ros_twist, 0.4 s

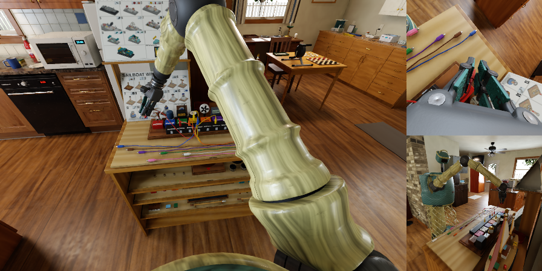R 928 -147 162, 5 53 -85, 98 15 16, 11. Base. Head -29 39. Camera 125 -42 620, 67 -38 -64, -49 -87 0

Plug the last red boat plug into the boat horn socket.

twist: {linear: {x: 0.023, y: -0.042, z: 0.028}, angular: {x: -0.67, y: 0.02, z: 0.16}}
gripper: {position: 0.000}
cmd_vel: {linear: {x: 0.000, y: 0.000}, angular: {z: 0.000}}
head: {pan: 0.00, tilt: 0.00}
